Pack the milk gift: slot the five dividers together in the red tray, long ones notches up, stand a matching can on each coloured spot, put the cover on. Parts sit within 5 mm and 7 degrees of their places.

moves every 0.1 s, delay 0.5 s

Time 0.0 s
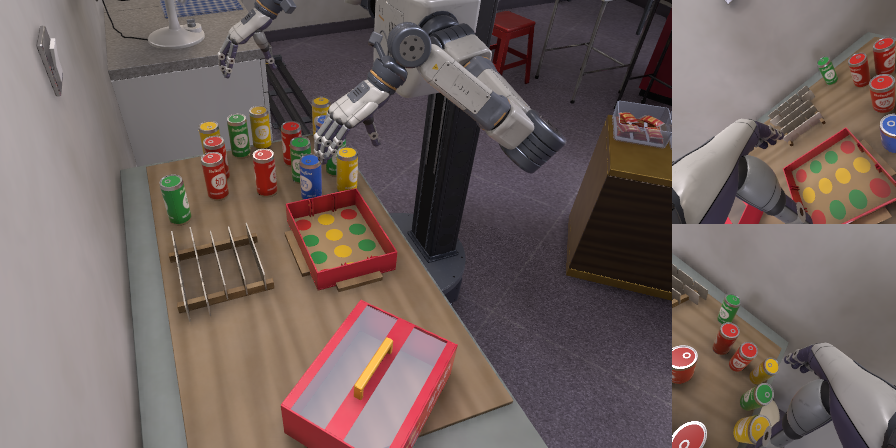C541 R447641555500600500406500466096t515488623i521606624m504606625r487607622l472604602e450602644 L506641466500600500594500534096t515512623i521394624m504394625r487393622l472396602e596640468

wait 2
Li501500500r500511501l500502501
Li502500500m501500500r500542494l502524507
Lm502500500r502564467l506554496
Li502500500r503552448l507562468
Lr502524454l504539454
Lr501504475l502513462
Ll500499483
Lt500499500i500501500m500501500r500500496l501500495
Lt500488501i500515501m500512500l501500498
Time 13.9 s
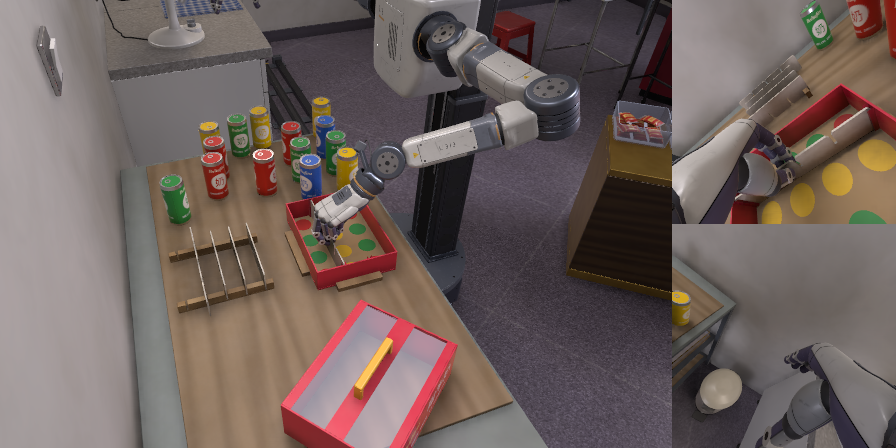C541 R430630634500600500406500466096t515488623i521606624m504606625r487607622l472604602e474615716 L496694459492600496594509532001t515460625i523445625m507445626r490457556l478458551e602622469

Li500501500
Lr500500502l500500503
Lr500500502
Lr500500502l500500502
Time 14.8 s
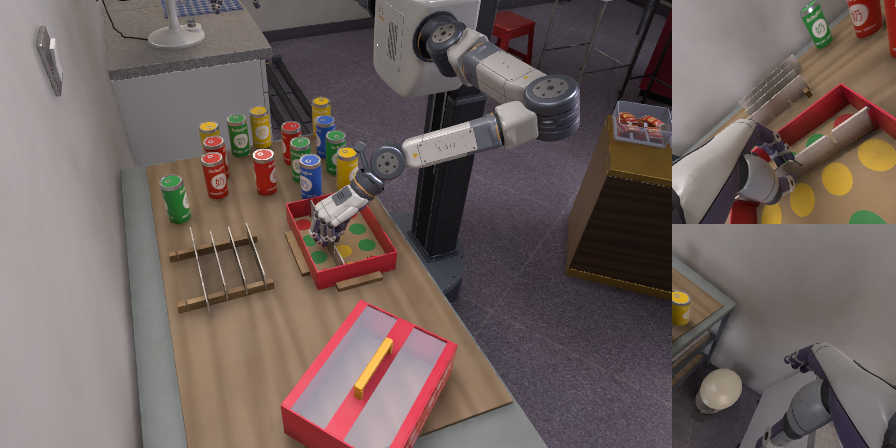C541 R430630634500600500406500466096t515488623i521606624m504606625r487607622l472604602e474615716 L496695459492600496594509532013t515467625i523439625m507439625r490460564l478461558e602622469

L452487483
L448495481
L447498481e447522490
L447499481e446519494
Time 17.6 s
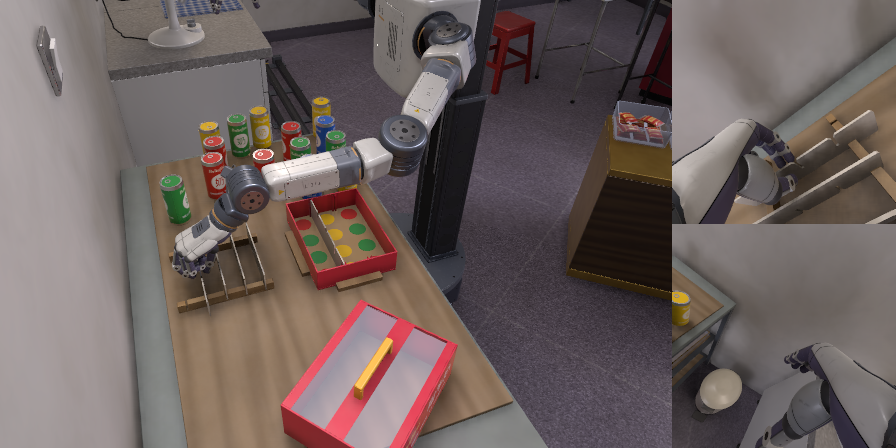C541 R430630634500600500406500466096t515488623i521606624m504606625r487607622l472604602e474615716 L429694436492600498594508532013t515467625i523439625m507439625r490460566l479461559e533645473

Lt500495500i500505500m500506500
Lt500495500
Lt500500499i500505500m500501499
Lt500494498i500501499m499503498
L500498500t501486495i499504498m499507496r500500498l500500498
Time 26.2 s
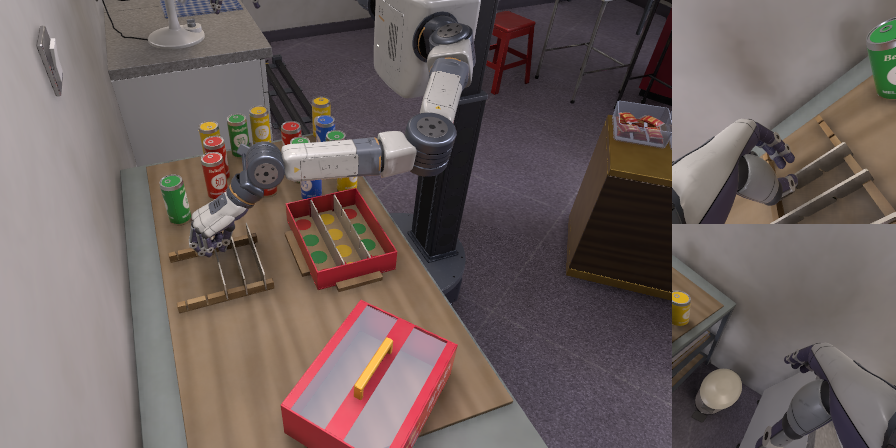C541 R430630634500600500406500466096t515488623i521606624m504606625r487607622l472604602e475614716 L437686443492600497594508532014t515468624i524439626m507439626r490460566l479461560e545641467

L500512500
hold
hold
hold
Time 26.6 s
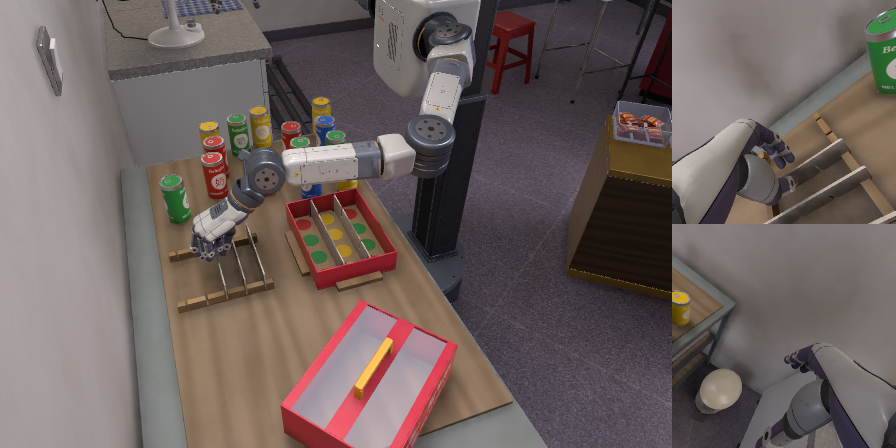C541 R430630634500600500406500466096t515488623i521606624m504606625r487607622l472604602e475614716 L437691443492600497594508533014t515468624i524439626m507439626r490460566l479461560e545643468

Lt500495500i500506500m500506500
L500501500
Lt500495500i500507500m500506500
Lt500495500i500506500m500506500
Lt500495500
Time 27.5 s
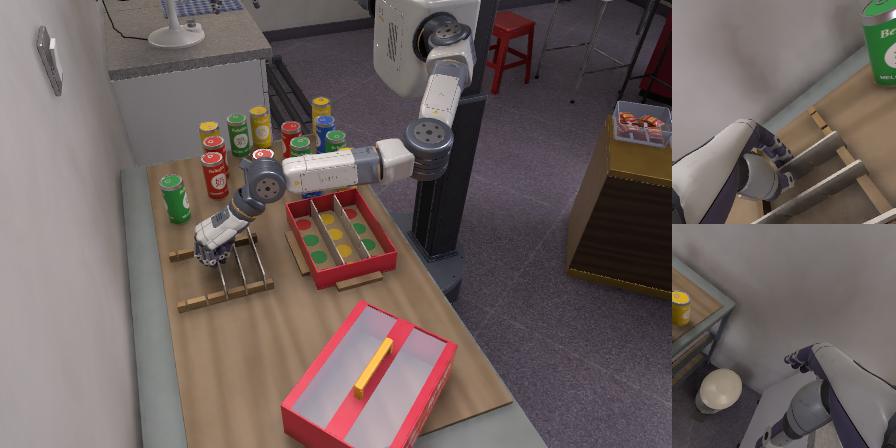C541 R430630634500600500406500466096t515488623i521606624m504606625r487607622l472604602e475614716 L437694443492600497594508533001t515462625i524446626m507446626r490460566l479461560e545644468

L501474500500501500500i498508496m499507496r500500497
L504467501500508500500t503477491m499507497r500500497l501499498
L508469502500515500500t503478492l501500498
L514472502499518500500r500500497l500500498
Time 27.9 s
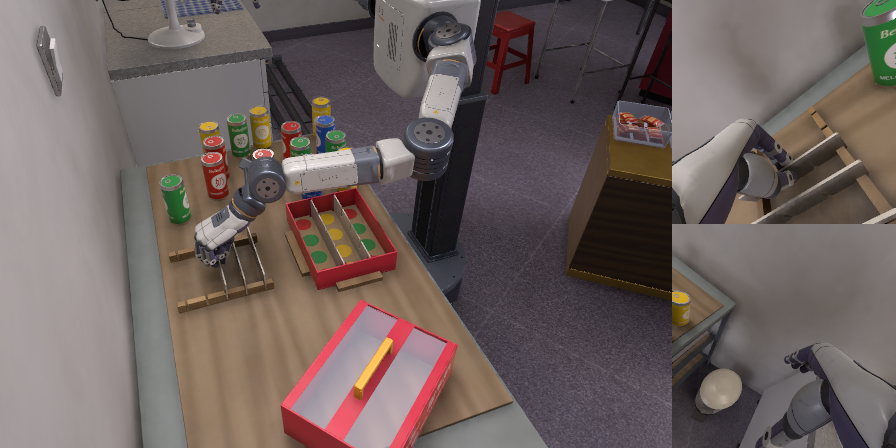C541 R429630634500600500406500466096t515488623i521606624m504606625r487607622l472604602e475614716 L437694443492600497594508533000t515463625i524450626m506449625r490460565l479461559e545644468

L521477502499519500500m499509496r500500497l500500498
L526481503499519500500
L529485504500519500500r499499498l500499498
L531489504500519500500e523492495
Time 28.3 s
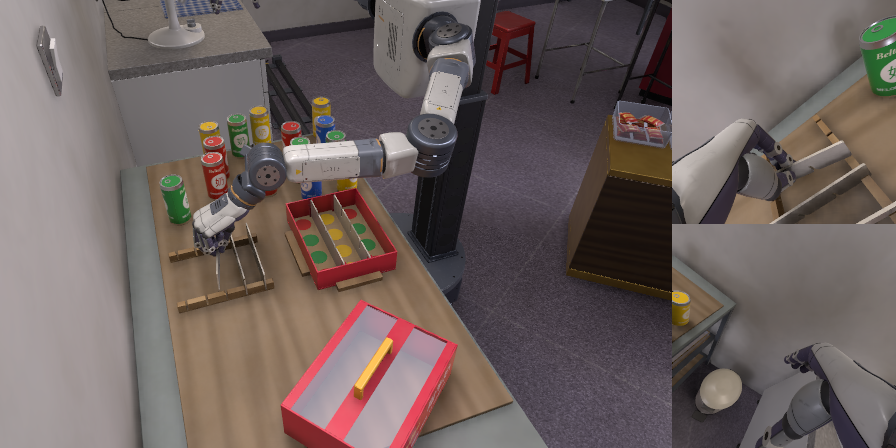C541 R430630634500600500406500466096t515488623i521606624m504606625r487607622l472604602e475614716 L439683443492600497597508523000t514462624i524451625m506448625r491460561l479460555e546640467

L532492504500519500500e523494496
L532494504499519500500r500499499l500499499e522496497
L532497504499519500500
L532498504500519501500
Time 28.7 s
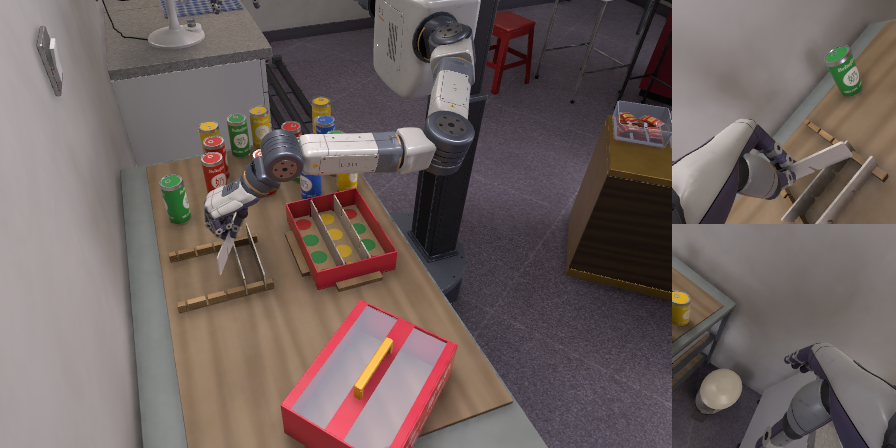C541 R430630634500600500406500466096t515488623i521606624m504606625r487607622l472604602e475614716 L449674445491600498600509496000t514462625i524452625m506449625r491460558l479460553e555638465

L533498504500519501500t504477491r500499499l500499499
L533499504500519500500
L533500504499519500500
L532501504499519500500
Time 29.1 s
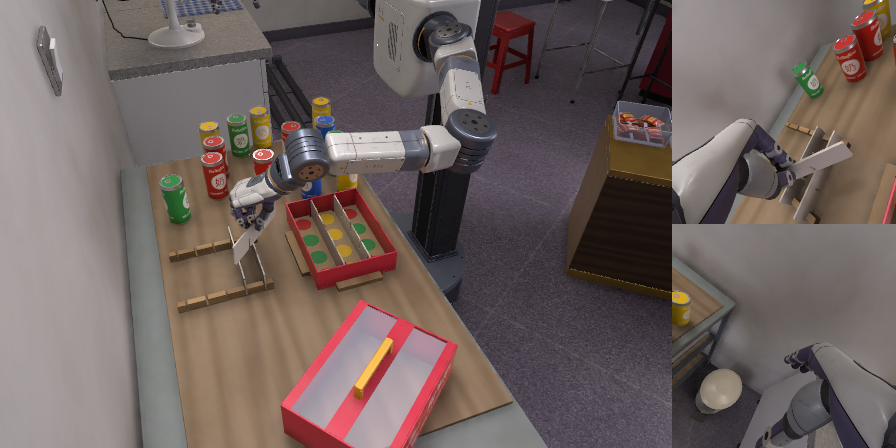C541 R430630634500600500406500466096t515488623i521606624m504606625r487607622l472604602e475614716 L462672446491600499595508469000t514462625i524452625m506449625r490459557l478459552e564636463

L532501504500519501500
L532501504500519501500
L533502504500519500500
L532502505500519500500
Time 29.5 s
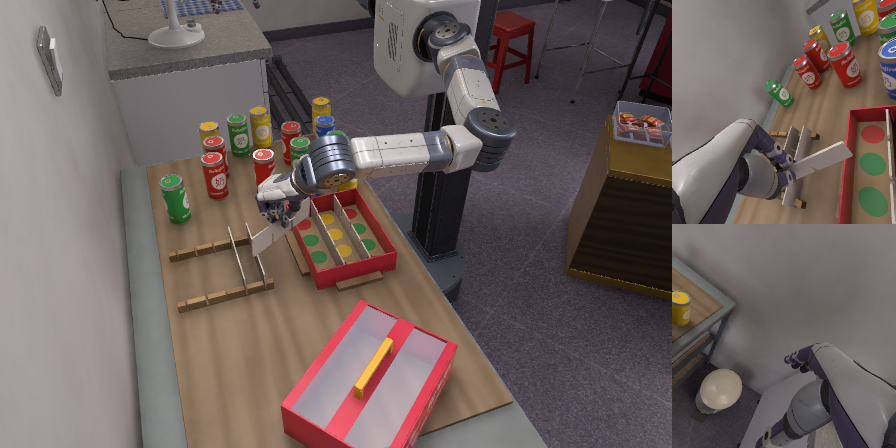C541 R430630634500600500406500466096t515488623i521606624m504606625r487607622l472604602e475614716 L475671448490599501583509445000t514462625i524452625m506449625r490458556l478458551e573635463

L533503504500519500500
L532505504500519501500
L530508504500518501500
L524510503500515500500
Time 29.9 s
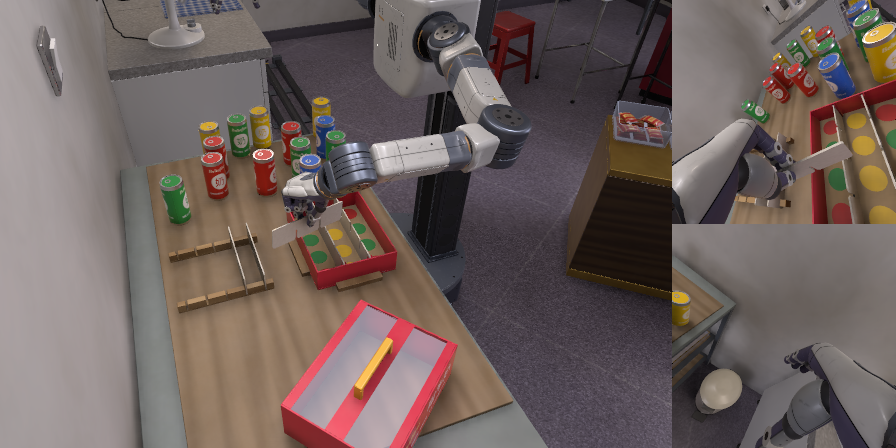C541 R430630634500600500406500466096t515488623i521606624m504606625r487607622l472604602e475614716 L489672450489599503565509425000t514462625i524452625m506449625r490458556l478458551e579633463

L516511502500512500500
L508508501500507500500
hold
hold
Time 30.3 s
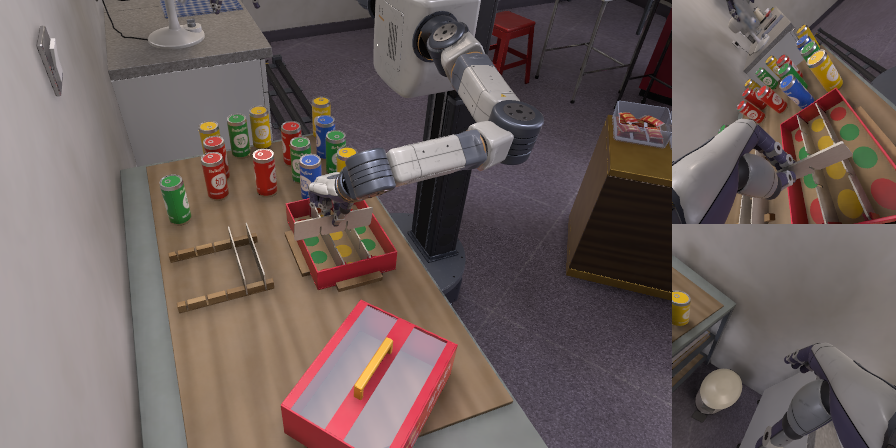C541 R430630634500600500406500466096t515488623i521606624m504606625r487607622l472604602e475614716 L502674452488599505543510410000t514462625i524452625m506449625r490458556l478458551e585631464

hold
L500502501498495500500
L500504502497491500500
L501505503496489500500
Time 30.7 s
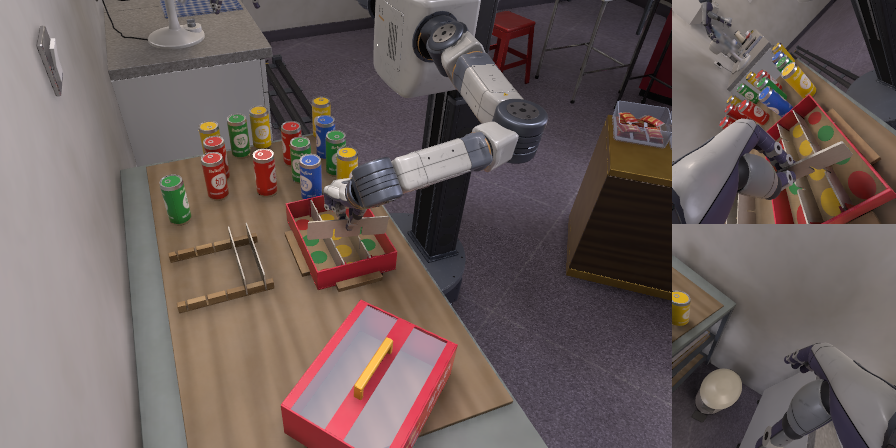C541 R429630634500600500406500466096t515488623i521606624m504606625r487607622l472604602e475614716 L506677452489599507532510406000t514462625i524452625m506449625r490458556l478458551e586631464

L501505503496490500500t505476490r500499499
L500509502497493500500
L500512501
L501509500
L502505500501500499500
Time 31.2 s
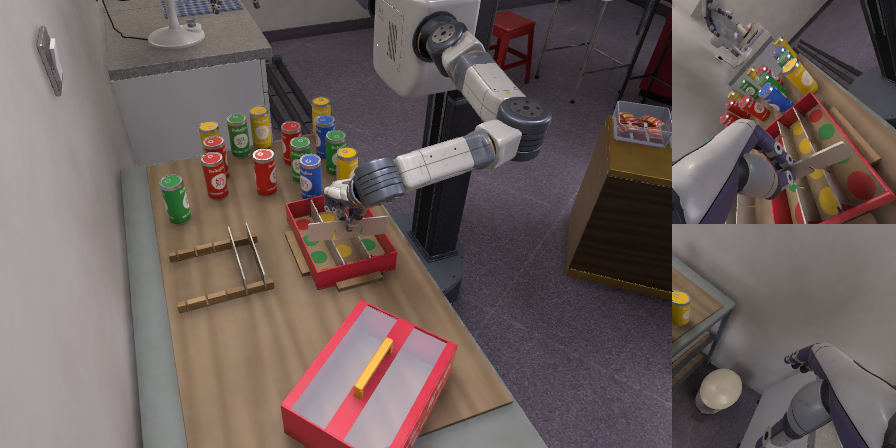C541 R429630634500600500406500466096t515488623i521606624m504606625r487607622l472604602e475614716 L506678453488599503539507408000t514462625i524452625m506449625r490458556l478458551e590629465

L500504500502500495500
L497506500503500493500
L496506499502500494500
L498505499
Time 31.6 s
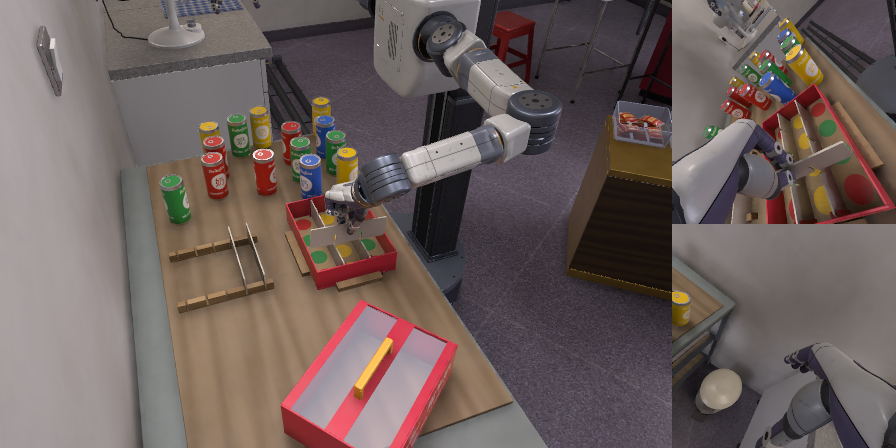C541 R429630634500600500406500466096t515488623i521606624m504606625r487607622l472604602e475614716 L506682453488599498547504412000t514462625i524452625m506449625r490457555l478458551e592628466

L499508499
L500514500
L500520500
L500522500
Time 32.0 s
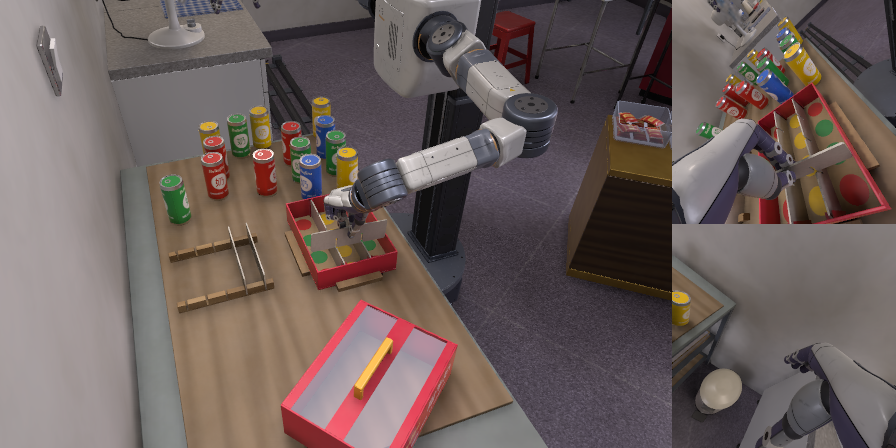C541 R430630634500600500406500466096t515488623i521606624m504606625r487607622l472604602e475614716 L506684453495600501547504412000t514462625i524452625m506449625r490457555l478458551e588631465

L500517500
L500511500
hold
hold
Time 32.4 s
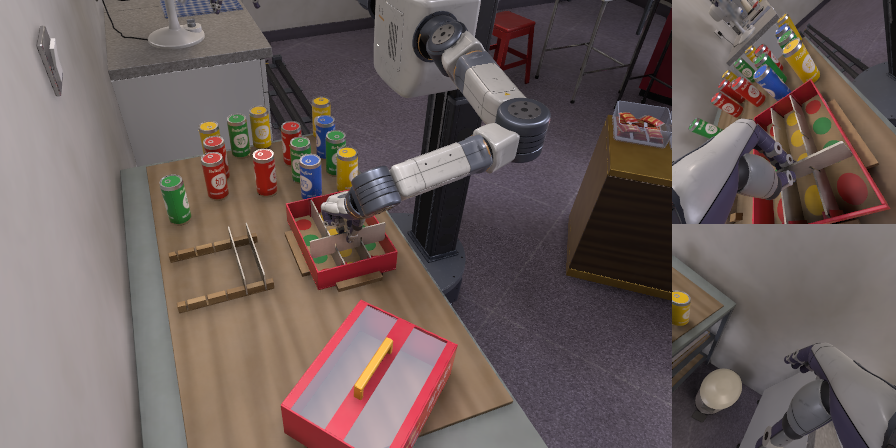C541 R430630634500600500406500466096t515488623i521606624m504606625r487607622l472604602e475614716 L506688453496600502547503412000t514462625i524452625m506449625r490457555l478458551e587632465

L500500500
hold
hold
Lt503487496i499503499m500504498
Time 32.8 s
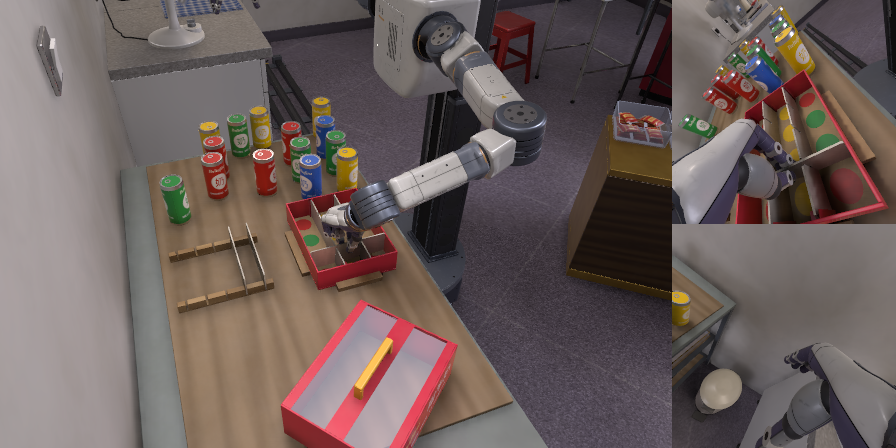C541 R430630634500600500406500466096t515488623i521606624m504606625r487607622l472604602e475614716 L506694453496600502547503412000t514462625i524451625m506449625r490457555l478458551e587633465

Lt500501500i500499500m500501500
Lt500502500i500498501m500498500
Lt500504500i501493502m500496500
Lt501506499i501487501m500491500r500501502l500501501
Li500489500r500502506l501502505
Lt501501500i499493499r500501505l500502503
Lr500503504l501502505
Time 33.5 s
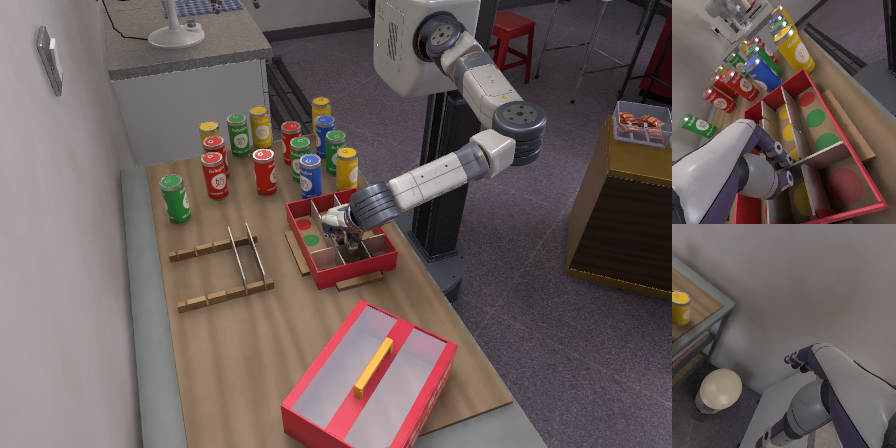C541 R429630634500600500406500466096t515488623i521606624m504606625r487607622l472604602e475614716 L506694453496600502547503412000t514465625i524451625m506448626r490457555l478458551e587633465

Lr500501505l500501504
hold
hold
Lr500500502l501500502
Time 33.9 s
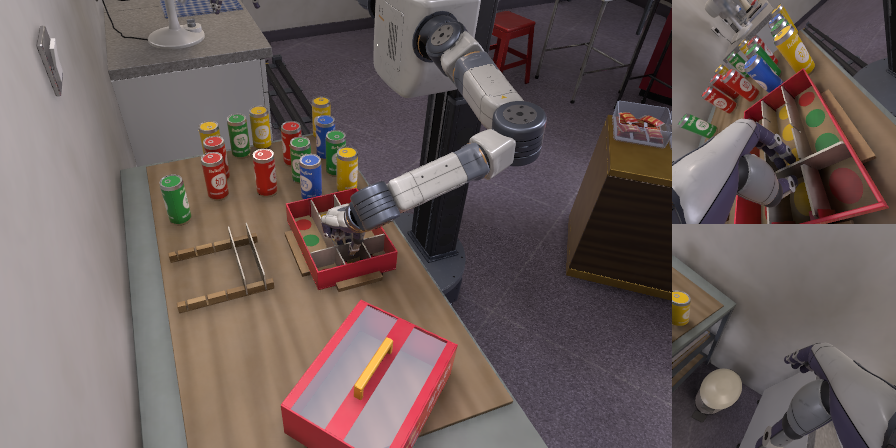C541 R429630634500600500406500466096t515488623i521606624m504606625r487607622l472604602e475614716 L506694453496600502547503412015t515470624i524440626m506440625r490459560l478460554e587633465

L500493500500499500500r500500501
L500481500500498500500
L496472499500493500500
L489470499500486500500
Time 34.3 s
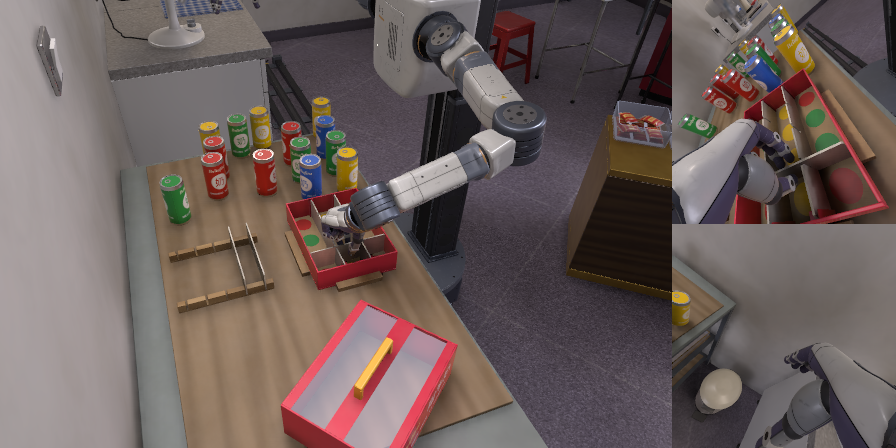C541 R429630634500600500406500466096t515488623i521606624m504606625r487607622l472604602e475614716 L506694453496600502547503412014t515468625i523439626m506439626r490460565l478461558e587633465

L482474498501481500500
L475479497501480501500
L470486497501480501500
L468490497501480500500
L467493496501480500500e487503497
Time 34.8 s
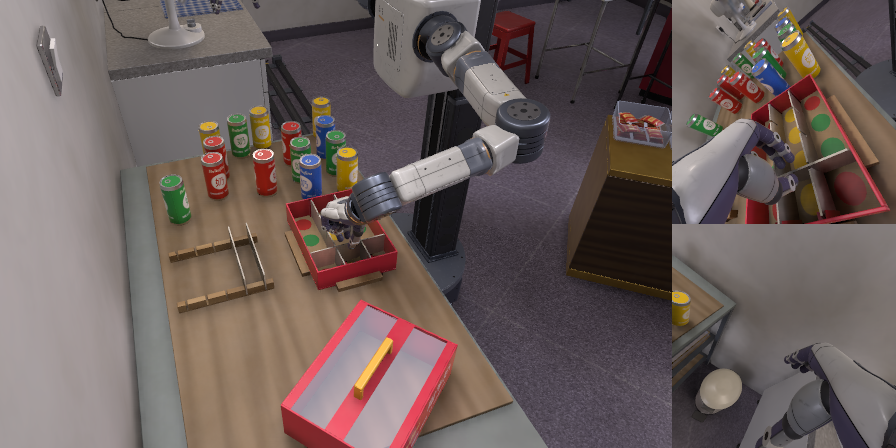C541 R430630634500600500406500466096t515488623i521606624m504606625r487607622l472604602e475614716 L505687453496600501553503416014t515468625i523439626m506439626r490460566l479461560e589631465

L467495496500480501500
L466497496500480501500
L467499497500480501500
L466500496500480501500
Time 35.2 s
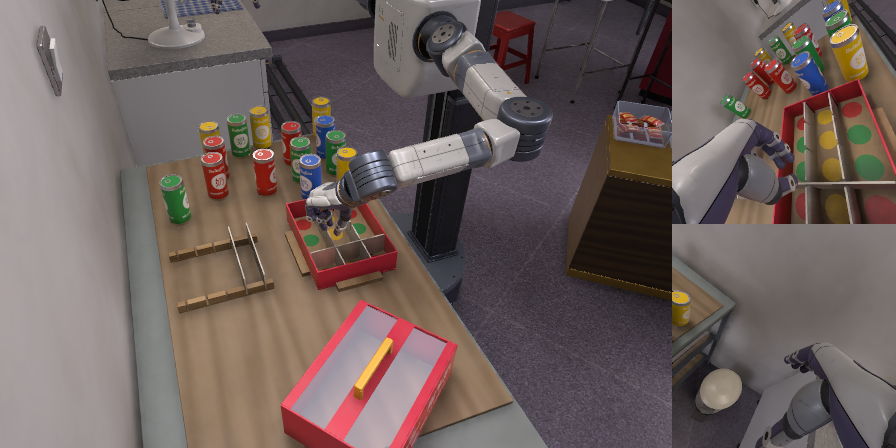C541 R430630634500600500406500466096t515488623i521606624m504606625r487607622l472604602e475614716 L494679452496600501575504434014t515468625i523439626m506439626r490460566l479461560e586632464

L466500496500480501500
L466501496501480501500
L467502497501480501500
L467504497500480501500
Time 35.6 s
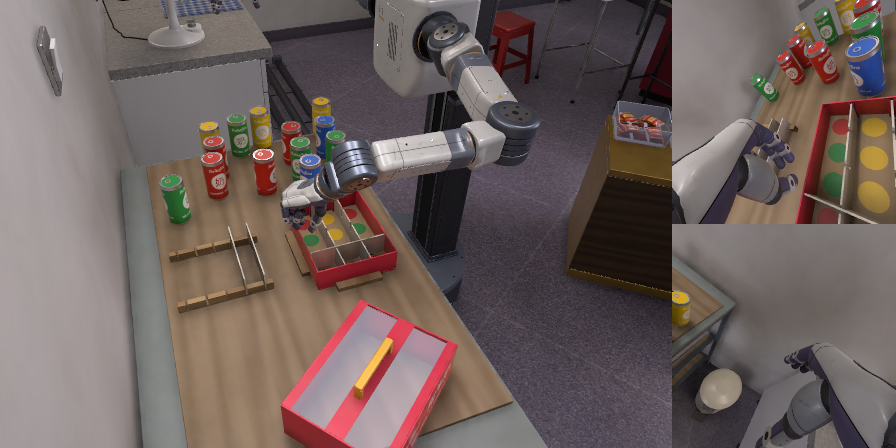C541 R430630634500600500406500466096t515488623i521606624m504606625r487607622l472604602e475614716 L480677450495600501591505458014t515468625i523439626m506439626r490460566l479461560e579633463

L467505497500479501500
L468508497500480501500
L469512497500480501500
L474516497500481500500
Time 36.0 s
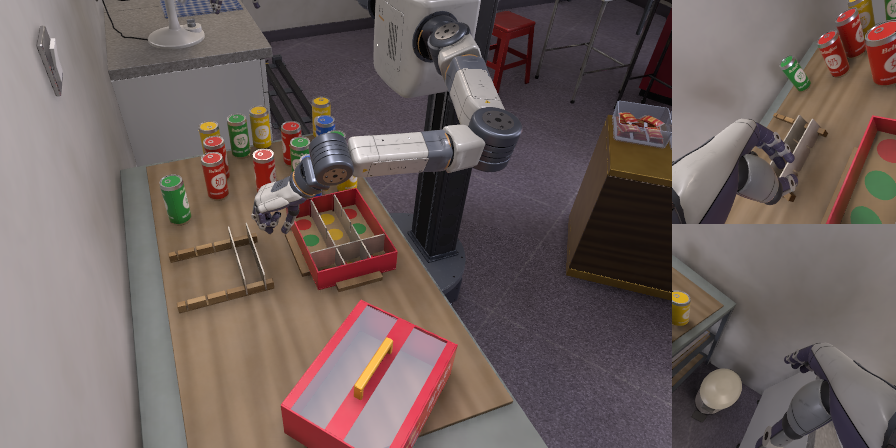C541 R429630634500600500406500466096t515488623i521606624m504606625r487607622l472604602e475614716 L467677448494600501599506485014t515468625i523439626m506439626r490460566l479461560e570636463

L483518498500484500500
L492514499500490501500e492501501
L498507500499495501500e498499500
hold
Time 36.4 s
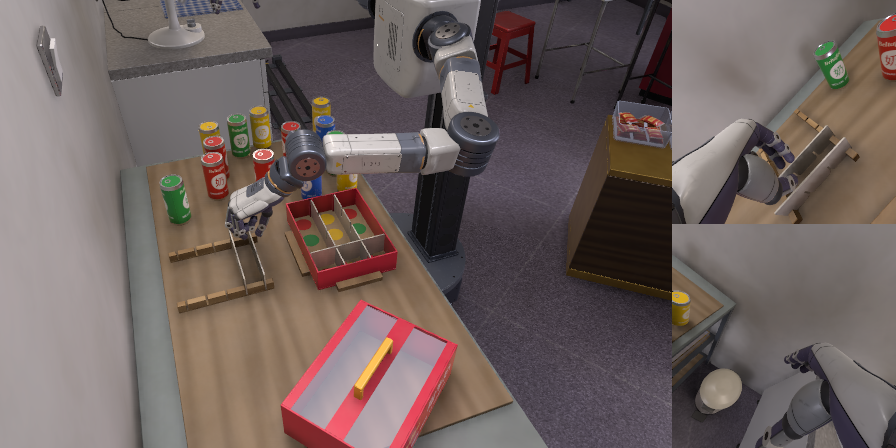C541 R430630634500600500406500466096t515488623i521606624m504606625r487607622l472604602e475614716 L453679447493600499599507514014t515468625i523439626m506439626r490460566l479461560e560639464

hold
hold
L500509500
L500517500
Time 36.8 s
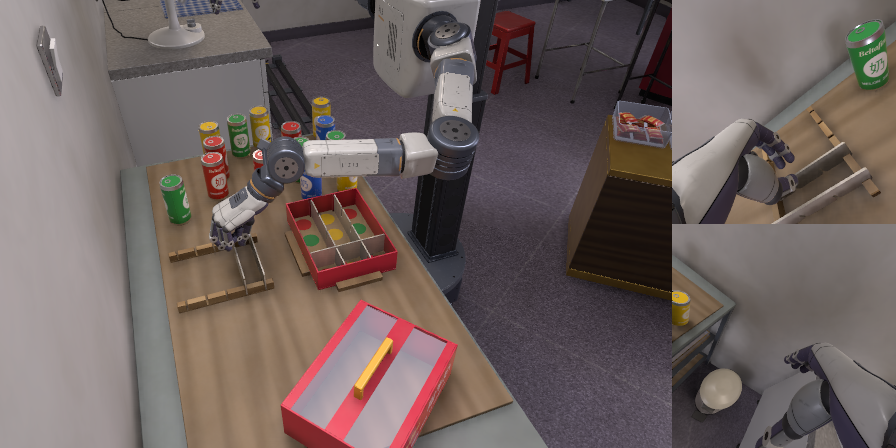C541 R429630634500600500406500466096t515488623i521606624m504606625r487607622l472604602e475614716 L447686446493600498594508533014t515468625i523439626m506439626r490460566l479461560e556641465

L500521500
L500518500
L500512500
hold
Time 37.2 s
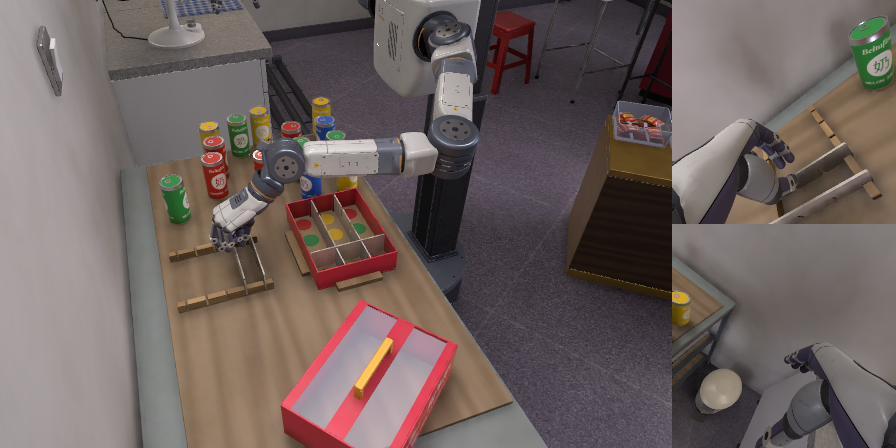C541 R429630634500600500406500466096t515488623i521606624m504606625r487607622l472604602e475614716 L447686446492600497594508533014t515468625i523439626m506439626r490460566l479461560e556641465

hold
hold
L500500500t500494500i500506500m500505500
hold
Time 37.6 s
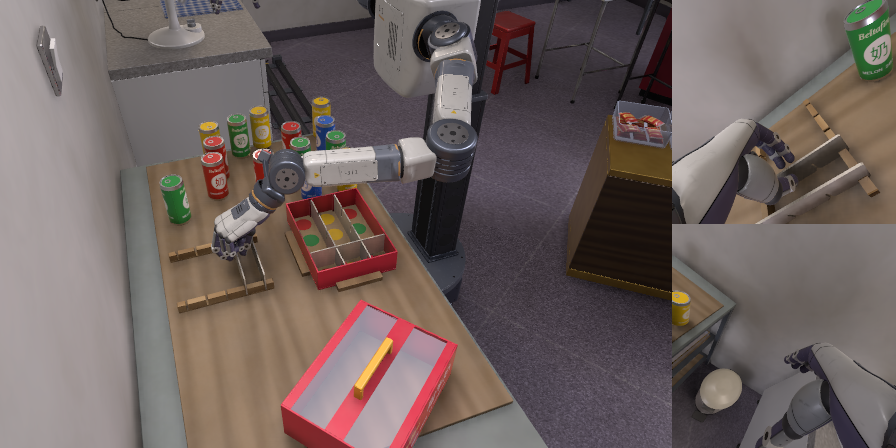C541 R429630634500600500406500466096t515488623i521606624m504606625r487607622l472604602e475614716 L447693446492600497594508533014t515468625i523439626m506439626r490460566l479461560e555643465

L500501500t500494500i500507500m500506500
Lt500494499i500507499m500506499
Lt500494500m500506500
Lt500493497i499504498m500503498l500500499
Lt501485494i498507497m500505497r500500497l500500497
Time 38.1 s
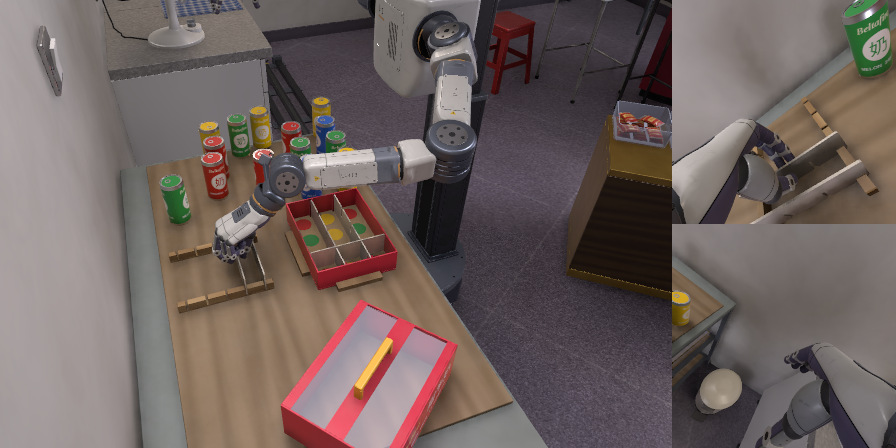C541 R429630634500600500406500466096t515488623i521606624m504606625r487607622l472604602e475614716 L447694446492600497594508533006t515464625i524443626m506442626r490460566l479461560e555644465

L500498500t502479491i497509496m499507495
L500487500i498510496r500500497
L500474500500502500500m499509495r500500497l501500497
L502469501500508500500
